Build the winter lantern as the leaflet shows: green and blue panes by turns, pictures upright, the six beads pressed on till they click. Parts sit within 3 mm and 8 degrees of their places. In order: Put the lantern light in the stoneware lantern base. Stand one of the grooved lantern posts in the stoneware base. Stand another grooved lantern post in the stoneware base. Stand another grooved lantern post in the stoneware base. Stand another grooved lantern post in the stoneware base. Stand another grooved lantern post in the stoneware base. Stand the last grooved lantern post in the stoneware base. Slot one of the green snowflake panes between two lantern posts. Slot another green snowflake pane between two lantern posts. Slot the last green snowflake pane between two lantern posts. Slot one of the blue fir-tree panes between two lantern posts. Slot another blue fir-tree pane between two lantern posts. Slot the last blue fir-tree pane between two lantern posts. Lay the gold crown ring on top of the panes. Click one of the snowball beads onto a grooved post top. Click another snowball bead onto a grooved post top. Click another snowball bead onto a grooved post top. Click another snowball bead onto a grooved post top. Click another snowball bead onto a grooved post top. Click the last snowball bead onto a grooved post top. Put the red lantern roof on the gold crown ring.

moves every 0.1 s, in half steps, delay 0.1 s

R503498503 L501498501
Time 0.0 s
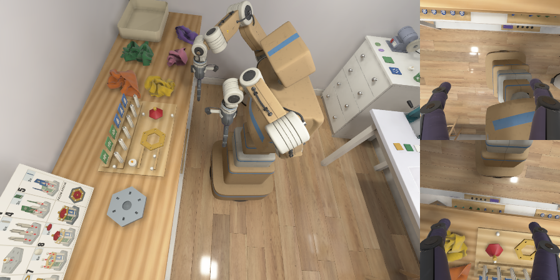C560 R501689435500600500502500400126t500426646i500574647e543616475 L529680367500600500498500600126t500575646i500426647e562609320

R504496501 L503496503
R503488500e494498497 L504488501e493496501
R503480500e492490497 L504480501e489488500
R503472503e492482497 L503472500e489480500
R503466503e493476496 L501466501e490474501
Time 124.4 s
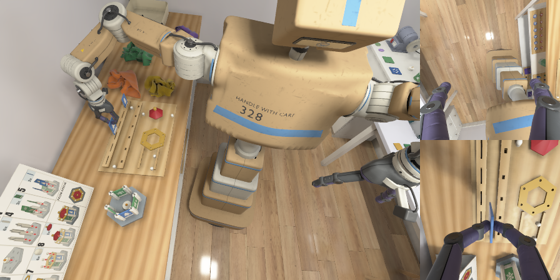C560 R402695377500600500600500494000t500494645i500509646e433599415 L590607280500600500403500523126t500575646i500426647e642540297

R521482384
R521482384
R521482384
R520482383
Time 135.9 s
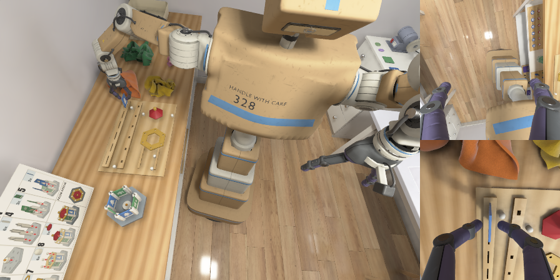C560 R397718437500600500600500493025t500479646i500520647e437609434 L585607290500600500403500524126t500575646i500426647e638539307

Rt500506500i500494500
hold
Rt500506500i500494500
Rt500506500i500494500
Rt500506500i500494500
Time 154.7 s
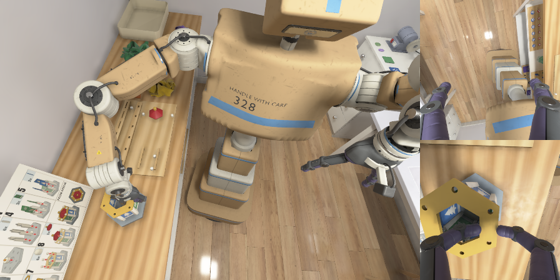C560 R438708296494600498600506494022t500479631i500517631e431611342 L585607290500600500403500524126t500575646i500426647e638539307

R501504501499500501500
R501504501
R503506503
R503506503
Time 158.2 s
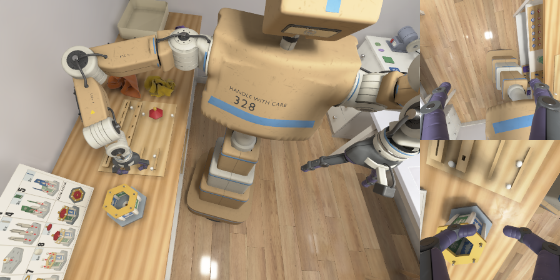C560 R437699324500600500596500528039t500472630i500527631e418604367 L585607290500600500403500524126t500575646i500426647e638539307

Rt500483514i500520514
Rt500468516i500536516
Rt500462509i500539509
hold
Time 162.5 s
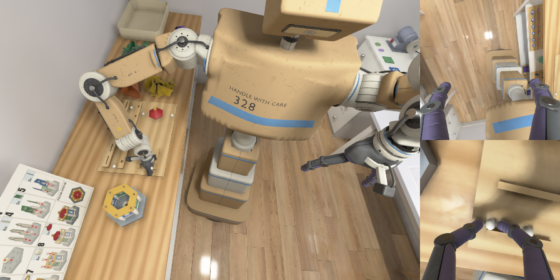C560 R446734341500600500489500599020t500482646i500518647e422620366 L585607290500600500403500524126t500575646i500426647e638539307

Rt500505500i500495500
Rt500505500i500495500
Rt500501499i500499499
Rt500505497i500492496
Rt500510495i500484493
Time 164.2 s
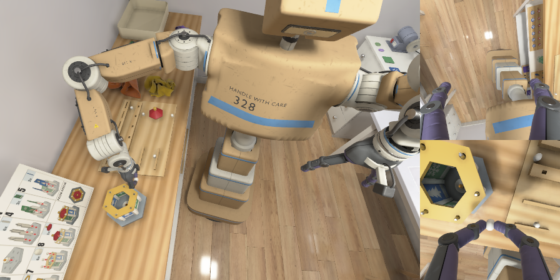C560 R437705315500600500489500599010t500487646i500513646e422605357 L585607290500600500403500524126t500575646i500426647e638540307

R463464394
R467474401
R473492418499500501500
R481508440
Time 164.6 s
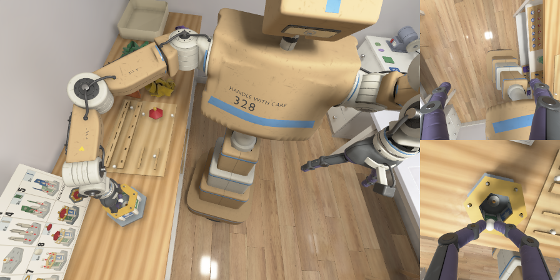C560 R428699291501600501489499599010t500487646i500513646e432603339 L585607290500600500403500524126t500575646i500426647e638539307

R490524470
R497524491
R500512500
Rt500509496i500489496
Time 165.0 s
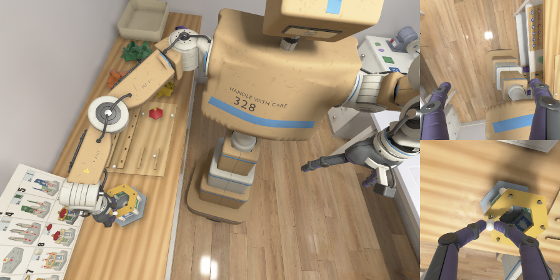C560 R425703282501600501489500599010t500487646i500513646e444609328 L586607290500600500403500524126t500575646i500426647e638539307

Rt500505498i500494498
hold
hold
hold
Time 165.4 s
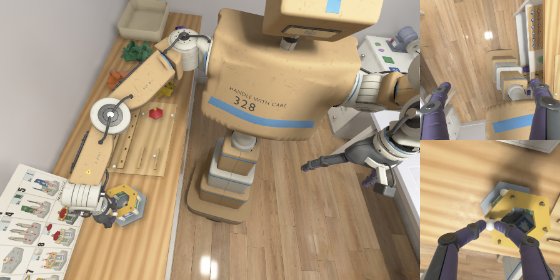C560 R425704282500600500489500599011t500486646i500514646e444609328 L585607290500600500403500524126t500575646i500426647e638539307

R504496507
hold
hold
hold
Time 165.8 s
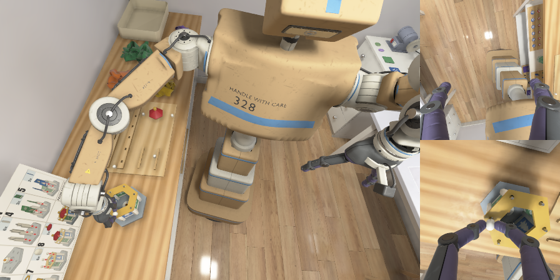C560 R425704282500600500489500599011t500486646i500514646e443609328 L585607290500600500403500524126t500575646i500426647e638539307

R503496506
R500498506
R500500506
R503502506
R504504504
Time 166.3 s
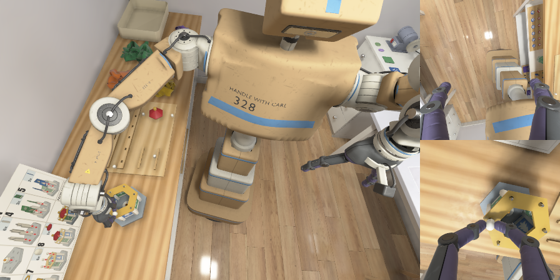C560 R424704283500600500489500599011t500486646i500514646e444610328 L585607290500600500403500524126t500575646i500426647e638539307

R504506504
R504506504
R504504504
R504502504
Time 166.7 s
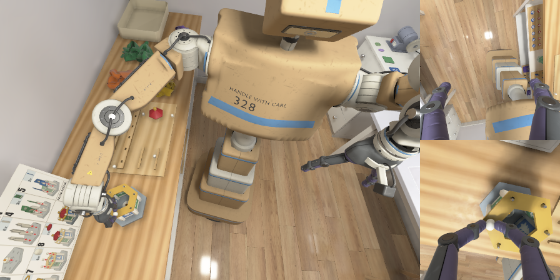C560 R424706283500600500489500599011t500486646i500514646e445611328 L585607290500600500403500524126t500575646i500426647e638539307

hold
hold
hold
hold
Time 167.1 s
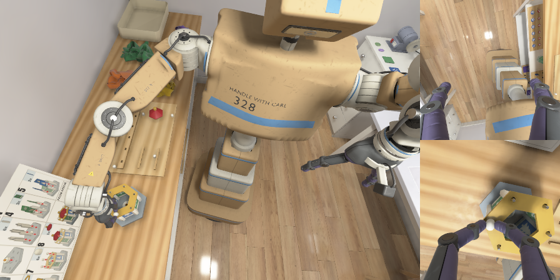C560 R425707283500600500489500599011t500486646i500514646e445612328 L585607290500600500403500524126t500575646i500426647e638539307

R503498506t500507497i500491497
R503500506t500510496i500487495
R504502504i500486495
R504504504
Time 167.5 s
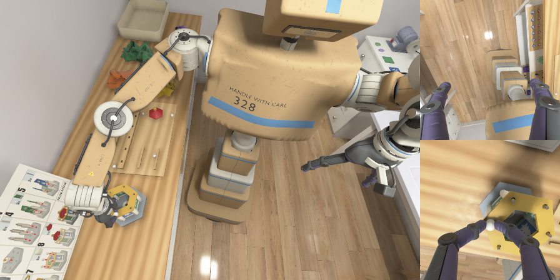C560 R424707283500600500489500599011t500487645i500514646e446612327 L585607290500600500403500524126t500575646i500426647e638539307

R503506506t500511495i500482493
R503508506t500514494i500479491
Rt500516493i500477489
Rt500518491i500474487
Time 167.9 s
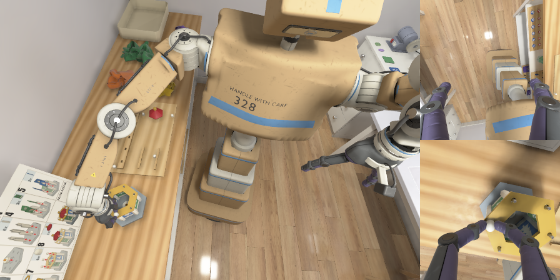C560 R424708282500600500489500599009t500487645i500513645e447613327 L586607290500600500403500524126t500575646i500426647e638539307

Rt500520490i500472486
Ri500471485
Rt500516493i500478490
Rt500505498i500492497
R504502507t500499500i500501500
Rt500497500i500503500
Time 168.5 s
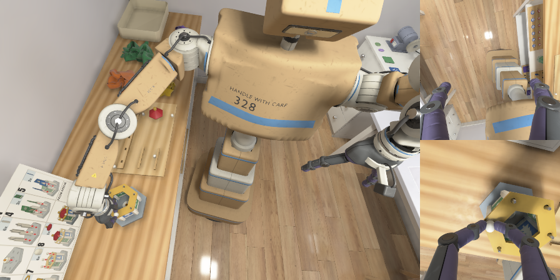C560 R424708282500600500489500599010t500487645i500513645e447613327 L586607290500600500403500524126t500575646i500426647e638540307

R503500506t500496500i500505501
Rt500492500i500509502
R503494506t500492500i500511502
R501476507t500495501i500512503
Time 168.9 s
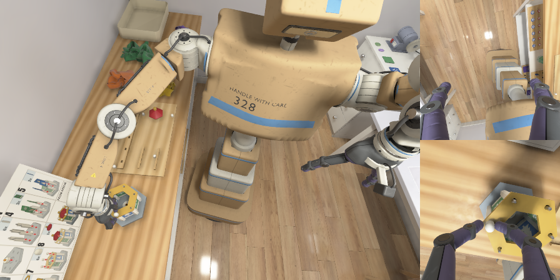C560 R424708282500600500489500599024t500478645i500518645e446613327 L586607290500600500403500524126t500575646i500426647e638539307

R493460513i500510502
R471462531500502500500i500501500
R450476549500504500500t500501500i500497500
R437496570500508500500
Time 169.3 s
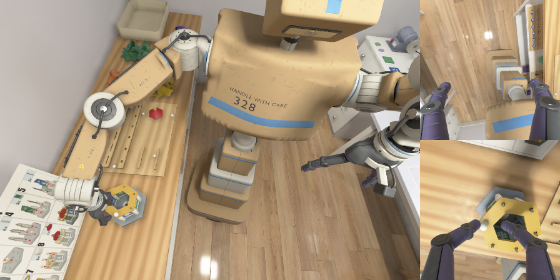C560 R419702286500600500490500600033t500476646i500526647e440608331 L586607290500600500403500524126t500575646i500426647e638539307

R436512588500508500500
R451520604500508500500
R468522616500510500500
R485520619500508500500
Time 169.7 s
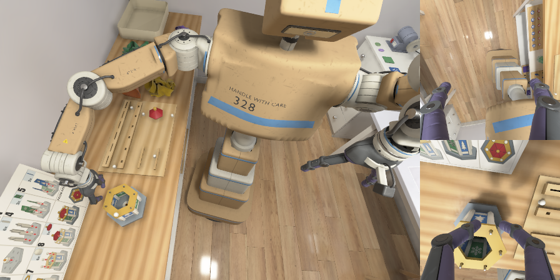C560 R406706310499600500498500600029t500477646i500523647e424607353 L585607290500600500403500524126t500575646i500426647e638539307

R492522617499508499500
R489526617500510497500
R482534613501508499500
R481550589500506500500
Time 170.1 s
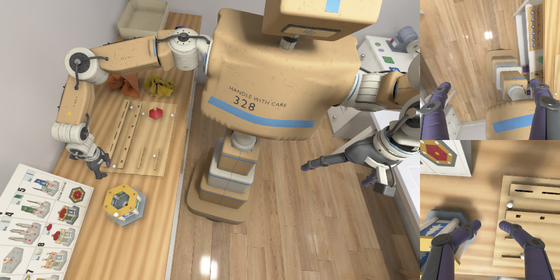C560 R403713335500600500504500600029t500477646i500523647e417607374 L585607290500600500403500524126t500575646i500426647e638540307

R482562568500506500500
R490556538
R497542517
R503522506e506512486
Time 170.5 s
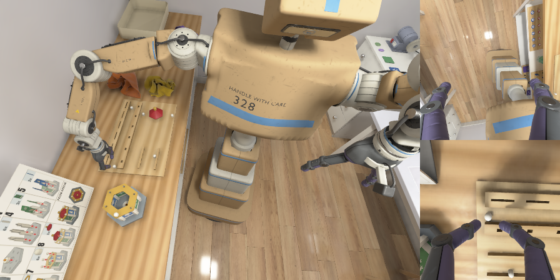C560 R400726344500600500506500600029t500477646i500523647e418613375 L585607290500600500403500524126t500575646i500426647e638540307

Re502500487
hold
hold
R507510496
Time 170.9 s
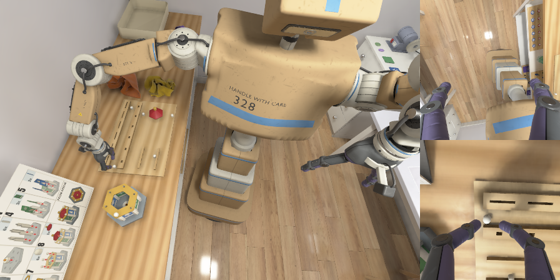C560 R400727344500600500506500600029t500477646i500523647e419612374 L585607290500600500403500524126t500575646i500426647e638539307

R510526490
R509530492
R506526497
R504516501
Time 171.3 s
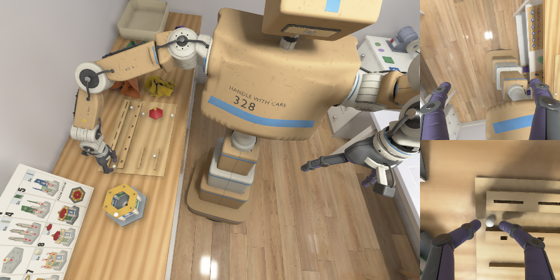C560 R401733343500600500506500600029t500477646i500523647e420616370 L585607290500600500403500524126t500575646i500426647e638539307

hold
R501496501
hold
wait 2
R501496499
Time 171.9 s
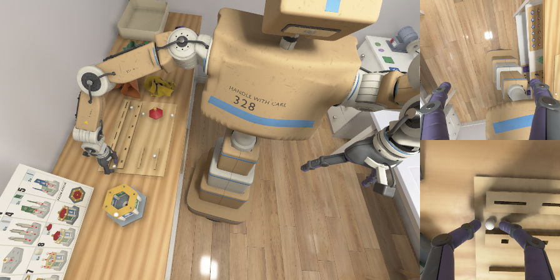C560 R401734343500600500506500600029t500477646i500523647e421618369 L585607290500600500403500524126t500575646i500426647e638539307

hold
R501494499
hold
hold
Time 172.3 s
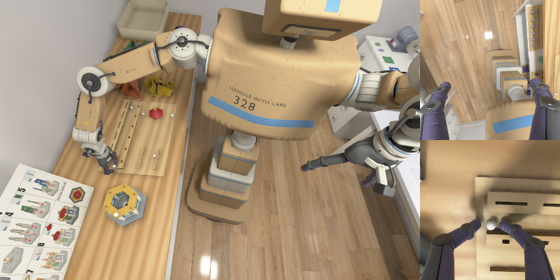C560 R401734342500600500506500600029t500477646i500523647e421618369 L585607290500600500403500524126t500575646i500426647e638539307

hold
R504498504t500505500i500494500
R504500507
Rt500505500i500494500
R503496503t500505500i500494500
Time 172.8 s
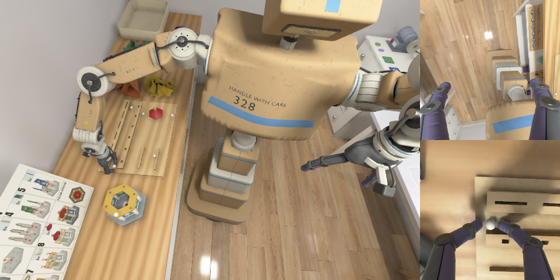C560 R401734343500600500506500600020t500482646i500518647e421618369 L585607290500600500403500524126t500575646i500426647e638539307

Rt500505500i500494500
Rt500505500i500494500
Rt500503499i500495498
Rt500507497i500488495
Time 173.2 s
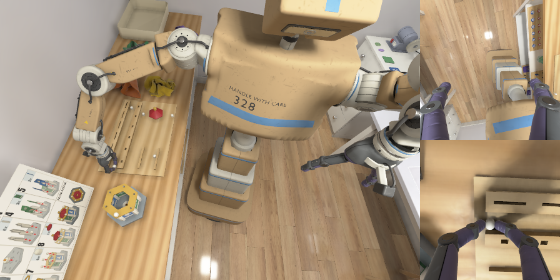C560 R401734343500600500506500600013t500485647i500515648e421618369 L585607290500600500403500524126t500575646i500426647e638539307

Rt500512494i500481491
R503492500t500513494i500481491
R504474501t500514494i500480491
R510450499t500513495
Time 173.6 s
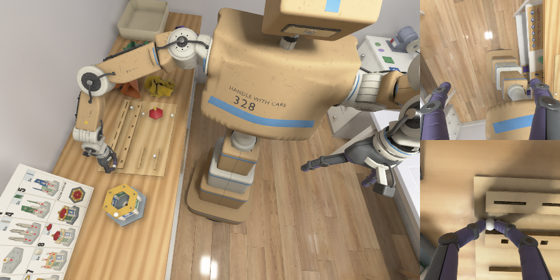C560 R401733343500600500506500600010t500487646i500513647e420616371 L585607290500600500403500524126t500575646i500426647e638539307

R527430488
R548418472
R571424455
R585440441
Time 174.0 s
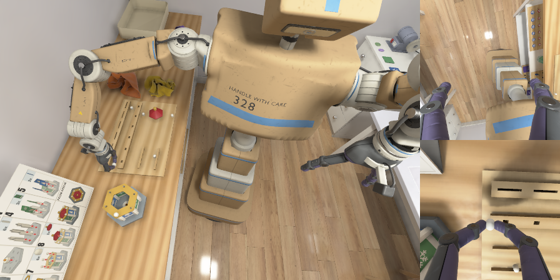C560 R407720339500600500506500600010t500487646i500513647e418609375 L585607290500600500403500524126t500575646i500426647e638539307

R588450427
R581454417
R572456410
R560456404
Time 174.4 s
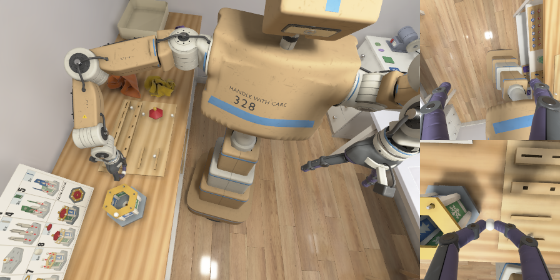C560 R425709324500600500506500600010t500487646i500513647e419606367 L585607290500600500403500524126t500575646i500426647e638539307

R548456397e541486399
R538460396
R528474406
R521494421
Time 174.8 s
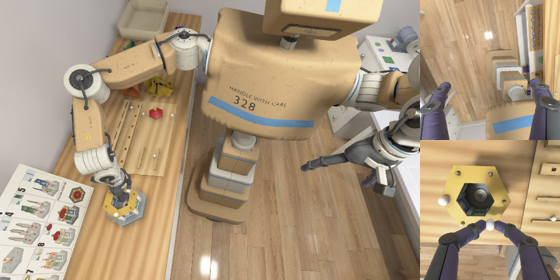C560 R435700301500600500506500600010t500487646i500513647e427604347 L585607290500600500403500524126t500575646i500426647e638539307

R512514449
R504526479
R501516496
hold
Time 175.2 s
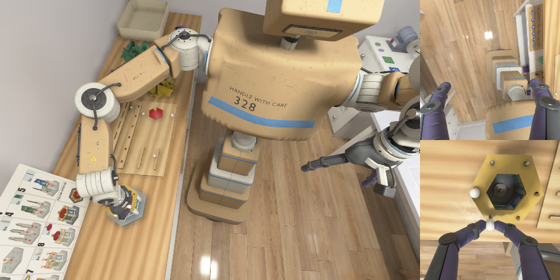C560 R437703289500600501506499600010t500487646i500513647e435606336 L586607290500600500403500524126t500575646i500426647e638539307

hold
hold
R503498503
R501500507
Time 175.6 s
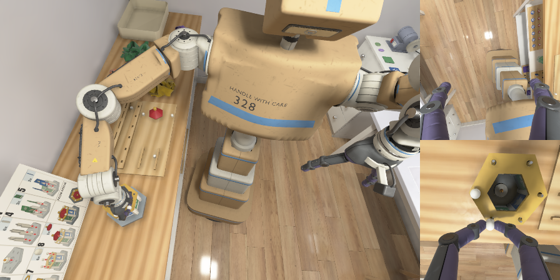C560 R437704288500600500506500600010t500487646i500513647e436607335 L585607290500600500403500524126t500575646i500426647e638539307

R500500508
R501502507
R503504503
R503504503
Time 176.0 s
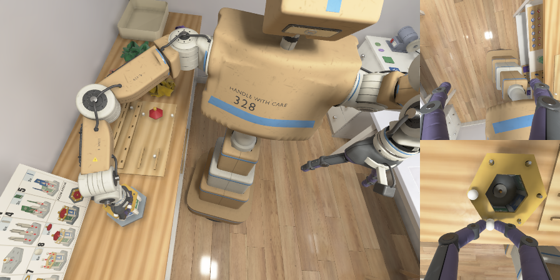C560 R437705289500600500506500600010t500487646i500513647e435608336 L585607290500600500403500524126t500575646i500426647e638539307

R503504503
R503506503
R503506503
hold
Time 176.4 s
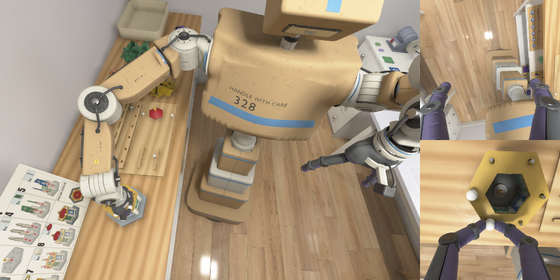C560 R437707289500600500506500600010t500487646i500513647e436609336 L585607290500600500403500524126t500575646i500426647e638539307

hold
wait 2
R501500501t500515493i500477489
R503502503t500521489i500469483
R503502503t500522489i500468482
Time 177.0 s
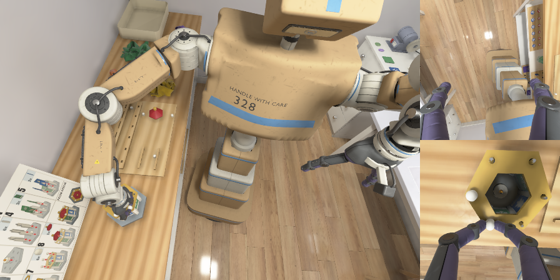C560 R437708289500600500506500600009t500487646i500513647e436609335 L585607290500600500403500524126t500575646i500426647e638539307

R503504503
R503506503
R501508504
hold
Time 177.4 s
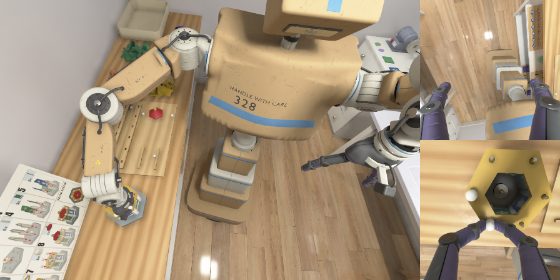C560 R437708289500600500506500600009t500487645i500513646e436610335 L586607290500600500403500524126t500575646i500426647e638539307

R501508504
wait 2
R501512504
R501514504
hold
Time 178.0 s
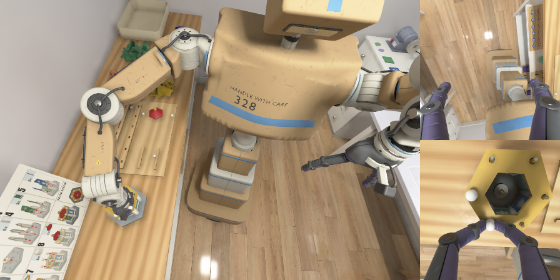C560 R437708289500600500506500600008t500488645i500513646e437610335 L586607290500600500403500524126t500575646i500426647e638539307

hold
R501504504t500516493i500475488
R500498506t500506498i500491497
R501496504t500499500i500501500
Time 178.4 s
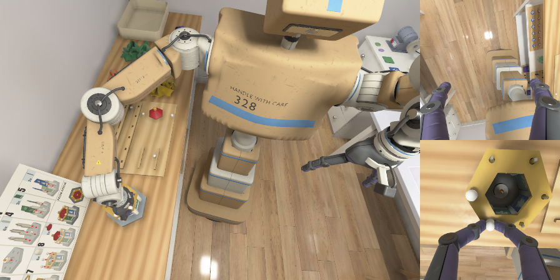C560 R437708289500600500506500600009t500487646i500513646e436609335 L586607290500600500403500524126t500575646i500426647e638539307

R501494504t500497500i500503500
R503488506t500496500i500504500
R503482503
R503480503
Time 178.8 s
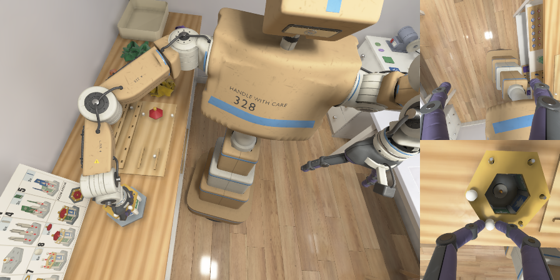C560 R437706289500600500506500600018t500483646i500517646e436608336 L585607290500600500403500524126t500575646i500426647e638539307

R503480503t500499500
R503482503t500498500i500501500
R503486503i500501500
hold
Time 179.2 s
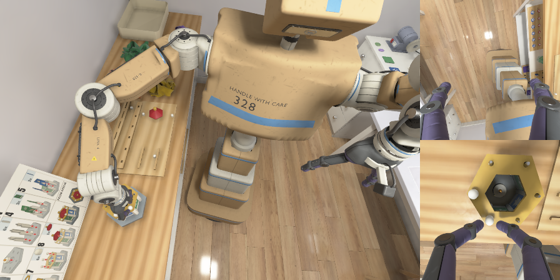C560 R437703289500600500506500600021t500481646i500518647e435607336 L585607290500600500403500524126t500575646i500426647e638539307

hold
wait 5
Rt500505500i500495500
hold
Rt500505500i500495500
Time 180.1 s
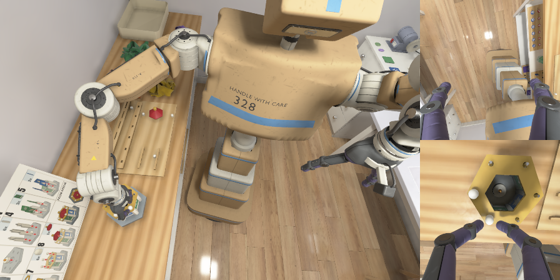C560 R437703289500600500506500600017t500483646i500517647e435606336 L585607290500600500403500524126t500575646i500426647e638539307

Rt500505500i500495500
R503496503t500505500i500495500
Rt500505500i500495500
R503496503t500505500i500495500
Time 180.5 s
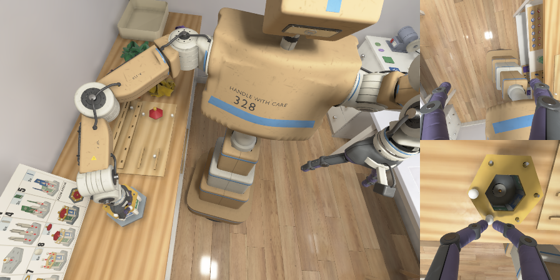C560 R437703289500600500506500600005t500489646i500511647e435606336 L585607290500600500403500524126t500575646i500426647e638539307

Rt500505500i500495500
R503498503t500501500i500498499
R503502503t500505498i500491496
R503506503t500510495i500484492
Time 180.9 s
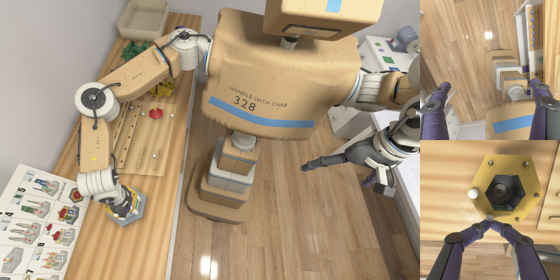C560 R437703289500600500506500600000t500493646i500507647e435606336 L585607290500600500403500524126t500575646i500426647e638539307

R503506503
R503506503t500503499i500495498
R503508503t500505498i500492497
R501508504
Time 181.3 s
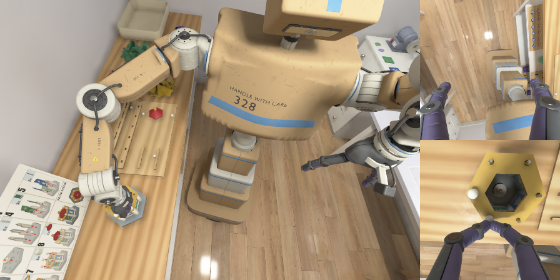C560 R438704289500600500506500600000t500494646i500506646e435607336 L586607290500600500403500524126t500575646i500426647e638539307

hold
hold
R501490504t500503499i500494498
R501470507t500495500i500503500
R503458514t500486500i500513500
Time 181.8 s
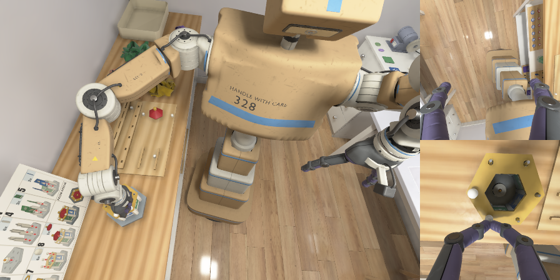C560 R437702289500600500506500600000t500493646i500507646e434606337 L585607290500600500403500524126t500575646i500426647e638539307

R505464531t500485500i500516500
R511486554t500489500
R513510576
R513528591t500498500
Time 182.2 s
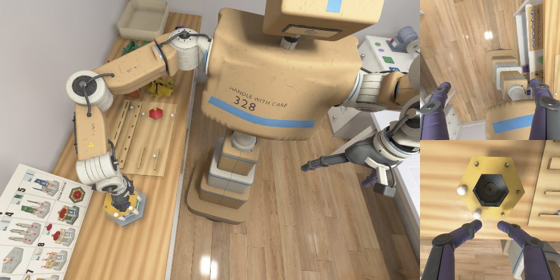C560 R439698298500600500506500600026t500478646i500521646e429604343 L586607290500600500403500524126t500575646i500426647e638539307

R515538598
R517544601
R517546601
R516544599e482514556
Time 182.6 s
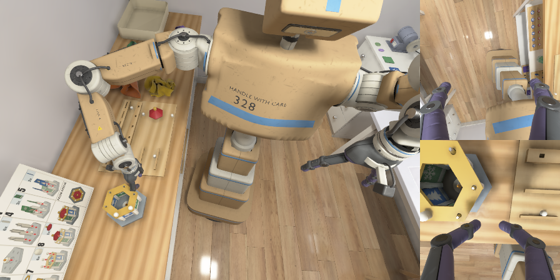C560 R442708319500600500506500600029t500477646i500522646e422608357 L585607290500600500403500524126t500575646i500426647e638539307

R516544602e485510554
R517544601
R517544598
R515540592
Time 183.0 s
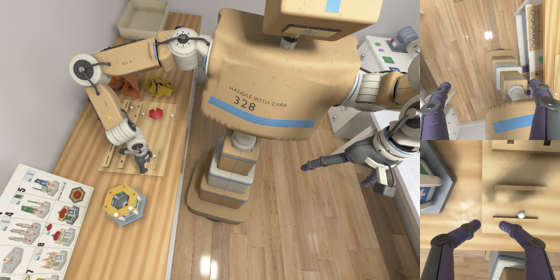C560 R445718341500600500506500600029t500477646i500523646e419611370 L585607290500600500403500524126t500575646i500426647e638539307

R512534581
R509526564
R508516543
R505506523
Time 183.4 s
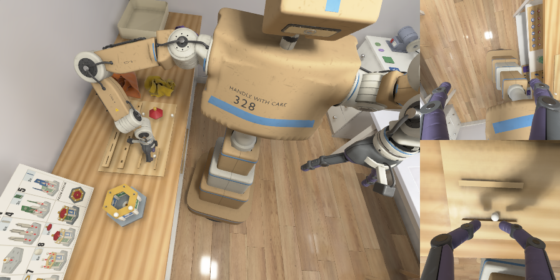C560 R448726358500600500506500600029t500477646i500523646e418614380 L585607290500600500403500524126t500575646i500426647e638540307

R504500507
hold
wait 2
R501496501
R500504500
